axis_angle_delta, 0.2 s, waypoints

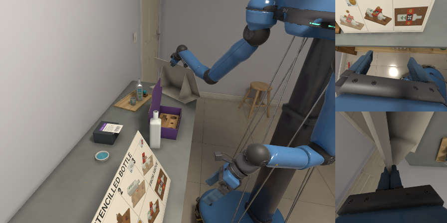R 205 -896 260, -3 -73 -68, 75 44 -50, 7. L 455 168 141, 56 -19 -81, -57 -80 -20, 94. Base. Camera 797 590 773, -31 -80 -51, -94 33 5

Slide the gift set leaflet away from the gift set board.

right position: -1.2 -1.0 -0.2; rotation: -0.01 -0.01 1.00 6.5; gripper: 0.1
left position: 0.0 0.0 0.0
base: 0.0 0.0 0.0
